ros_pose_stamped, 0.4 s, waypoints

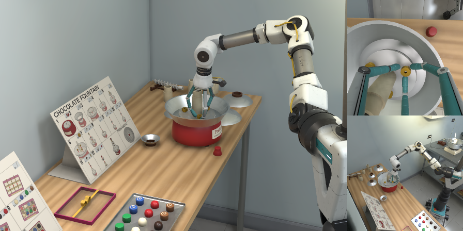R 307 -707 126, 2 -15 -99, 84 54 -7, 29, tips 0 -21 200, 18 11 200, -18 10 200. Base. Camera 752 1331 1078, -15 -90 -42, -99 16 0
pose: {position: {x: 0.3072, y: -0.7066, z: 0.1260}, orientation: {x: 0.473, y: 0.878, z: -0.063, w: 0.044}}
gripper: {position: 0.0288}
thumb: {thumb_x: 0.0000, thumb_y: -0.0206, thumb_z: 0.1995}
index: {index_x: 0.0181, index_y: 0.0106, index_z: 0.1999}
middle: {middle_x: -0.0181, middle_y: 0.0102, middle_z: 0.1997}
base: {forward: 0.0000, left: 0.0000, turn_left: 0.000}

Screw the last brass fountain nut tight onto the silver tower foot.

pose: {position: {x: 0.3074, y: -0.7066, z: 0.1248}, orientation: {x: 0.252, y: 0.965, z: -0.054, w: 0.057}}
gripper: {position: 0.0157}
thumb: {thumb_x: 0.0000, thumb_y: -0.0134, thumb_z: 0.1975}
index: {index_x: 0.0088, index_y: 0.0050, index_z: 0.1966}
middle: {middle_x: -0.0090, middle_y: 0.0052, middle_z: 0.1967}
base: {forward: -0.0001, left: 0.0001, turn_left: 0.000}
